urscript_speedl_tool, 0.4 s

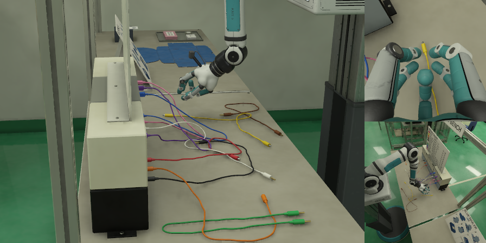R 15 617 1948, -69 67 27, 72 60 35, 28, tips 0 -25 147, 24 -8 146, 12 16 147, 13 -17 93, -20 -7 147. Base. Camera 716, 0 35 94, 100 0 0

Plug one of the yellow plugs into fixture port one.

speedl(in_tool([-0.020, 0.045, 0.078, 0.20, -0.20, -0.23]), a=5)
rq_move(210)
set_thumb([0.000, 0.000, 0.000])
set_index([0.000, 0.000, 0.000])
set_middle([0.000, 0.000, 0.000])
set_ring([0.000, 0.000, 0.000])
set_little([0.000, 0.000, 0.000])
set_base([0.000, 0.000, 0.000])
